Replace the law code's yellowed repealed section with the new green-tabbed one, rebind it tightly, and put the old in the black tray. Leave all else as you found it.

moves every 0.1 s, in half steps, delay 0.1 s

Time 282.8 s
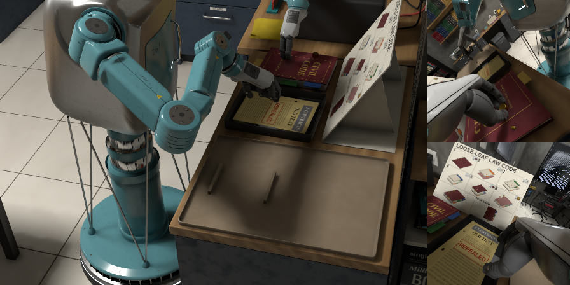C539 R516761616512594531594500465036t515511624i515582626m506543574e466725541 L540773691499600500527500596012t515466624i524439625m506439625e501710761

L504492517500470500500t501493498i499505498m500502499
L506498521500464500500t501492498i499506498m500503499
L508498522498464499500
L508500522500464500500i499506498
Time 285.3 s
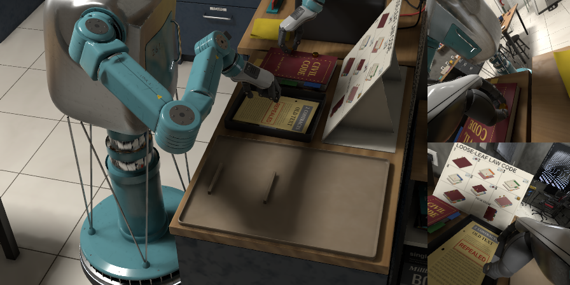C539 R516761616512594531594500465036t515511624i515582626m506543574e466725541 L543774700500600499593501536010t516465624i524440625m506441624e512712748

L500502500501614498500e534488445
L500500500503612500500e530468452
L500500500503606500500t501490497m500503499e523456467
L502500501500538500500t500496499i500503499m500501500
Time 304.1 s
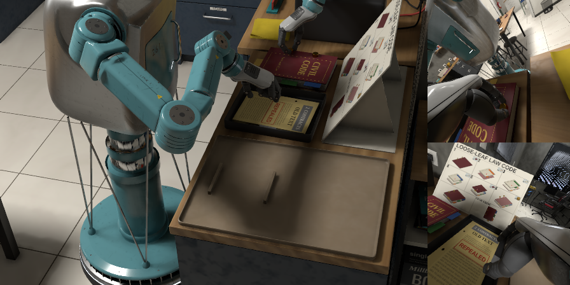C539 R516761616512594531594500465036t515511624i515582626m506543574e466726541 L543774700500600499595500533010t516465624i524439626m506441624e513707747

L500500500500616500500i499506498e531494445
L500500500502616501500t500490497m500503499
L500498500503600500500t500492498i499505499m500503499
L500498500503522500500t500498500i500502500m500501500
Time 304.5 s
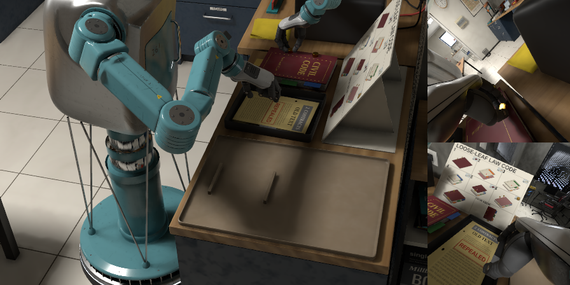C539 R516761616512594531594500465036t515511624i515582626m506543574e466725541 L543774699499600499588500452010t516465624i524439625m506441625e520707736

L500500500501436498500t500501500i500499500m500500499e493502515
L500502503500394500500t500501500m500499500
L500500503500386500500t501502500i500498500m500499500
L499500502500386500500i500498500m500499500e467502558
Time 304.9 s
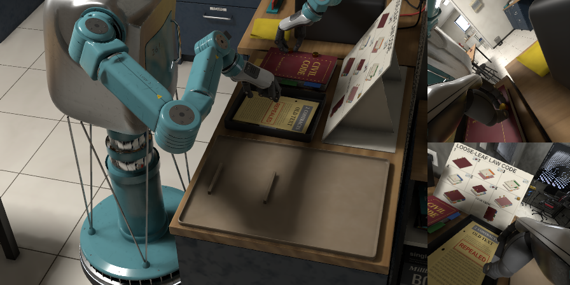C539 R516761616512594531594500465036t515511624i515582626m506543574e466725541 L543774700500600500600500494013t515467624i524438625m506439625e519707738

L500500500500386500500
L500500500500386500500
L499500502500386500500t500501500e437490578
L499498502498386499500m500499500
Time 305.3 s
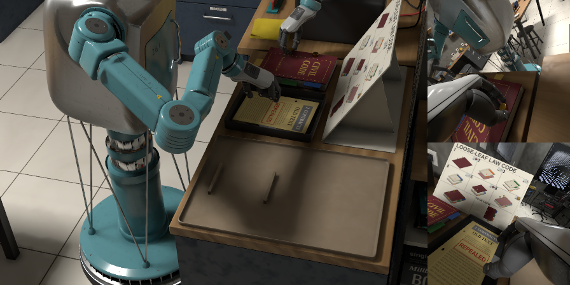C539 R516761616512594531594500465036t515511624i515582626m506543574e466725541 L543775700500600501572499570016t516468624i524436626m506438625e510708751

L499498502498388499500t499498500i499504500m500502501
L497500500498390499500t499497499i499502499m501500500
L497500500498400499500t499499500i500502500
L498498499497464500500t500498499i500502499m500501499
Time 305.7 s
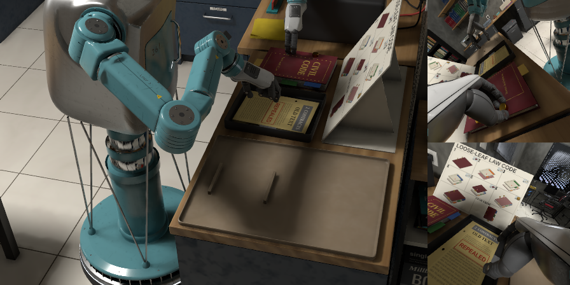C539 R516761616512594531594500465036t515511624i515582626m506543574e466725541 L543775700500600501498499600014t515467624i524438625m506439625e496705766

L498498499497546500500t501493498i499505499m499504499
L501500498499594502500t502488496i499507498m499507498e561508455
L503500497497610500500t501488496
L501498498498614499500t500487496i499506498
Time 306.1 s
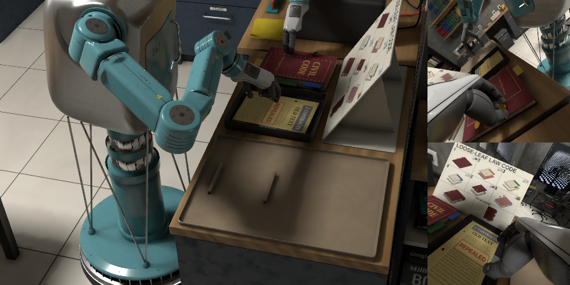C539 R516761616512594531594500465036t515511624i515582626m506543574e466725541 L543774700499600500531500595010t516466624i524440625m506441624e498705764

L501500498500614500500
L501500498502614501500e565504419
L500500497500614500500
L500498497500616500500
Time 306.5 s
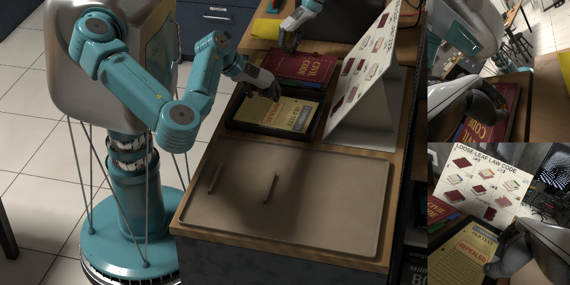C539 R516761616512594531594500465036t515511624i515582626m506543574e466725541 L543774700500600499591500541010t516465624i524440625m506441625e512707749

L500498497500616500500e536494439
L500500497501614498500
L501500498501614498500t499489496
L501498498502556501500t499495498i499503499m500502499
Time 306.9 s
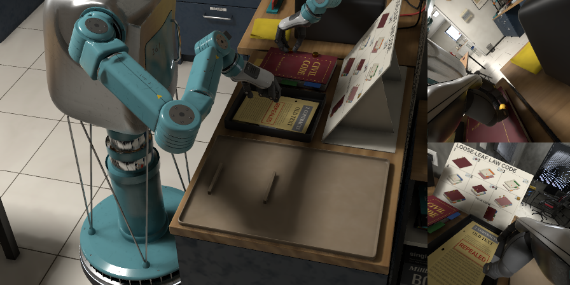C539 R516761616512594531594500465036t515511624i515582626m506543574e466725541 L543775699500600499591500459010t516465624i524440625m506441625e519707737

L500498500503466500500t500501500i500501500m500501500e499498504
L500500500501408498500i500499500m500499500
L502500501500390500500t501502500i500498500m500499500
L502500501500388500500m500499500e471504554
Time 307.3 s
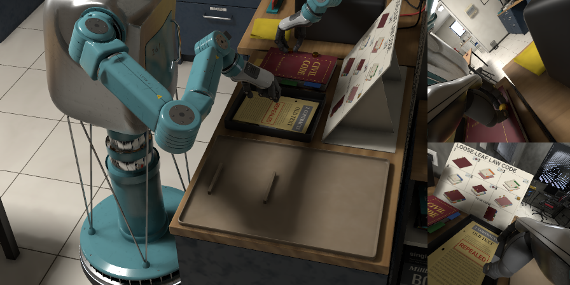C539 R516761616512594531594500465036t515511624i515582626m506543574e466725541 L543774699500600500599500486013t515467624i524438625m506439625e519707737

L500500503500388500500
L499500502500388500500
L499500502500386500500e441492576
L499500502500386500500
